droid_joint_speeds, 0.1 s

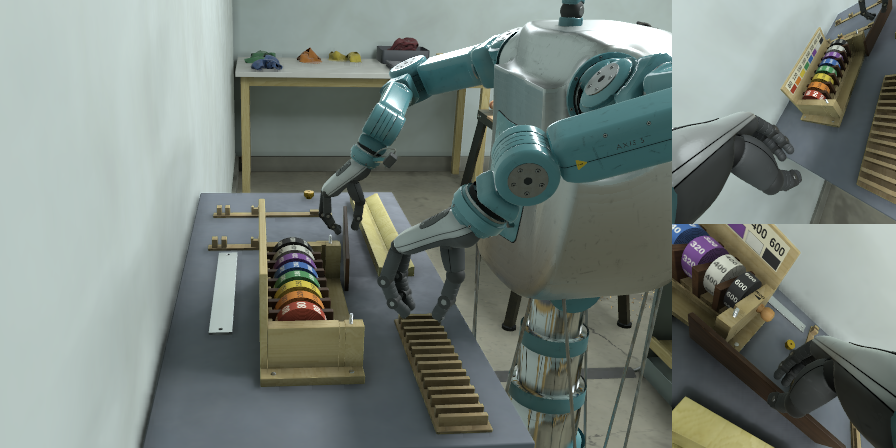R joints 66 58 -88 130 37 -78 82, 381 -218 77, -17 1 -99, 98 -8 -17, 19, tips 15 30 124, 23 64 125, 6 64 125. L joints 43 110 -56 122 110 -33 -22, 350 424 204, 0 0 -100, -88 48 0, 24, tips 15 -27 124, 24 -66 125, 6 -67 126. Torso joints 382. Base. Camera 531 1236 601, -8 -94 -34, -100 8 3

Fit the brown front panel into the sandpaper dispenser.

[-0.05, -0.01, -0.02, -0.03, -0.06, 0.03, 0.02, 0.80, 0.000, 0.000, 0.000, 0.000, 0.000, 0.000, 0.000, 0.000, 0.000, 0.00, 0.00, 0.00, 0.00, 0.00, 0.00, 0.00, 0.75, 0.000, 0.000, 0.000, 0.000, 0.000, 0.000, 0.000, 0.000, 0.000, 0.000, 0.000, 0.000, 0.00]
